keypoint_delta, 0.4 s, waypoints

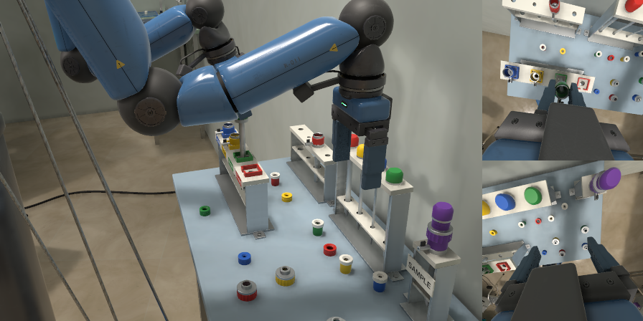R 169 336 672, 0 100 0, 24 0 -97, 94. L -12 334 966, 29 96 7, 24 0 -97, 29. Base. Camera 584, -2 43 90, 100 4 0

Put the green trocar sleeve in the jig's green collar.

R500500500 L500560500493500528507500472 B500500500
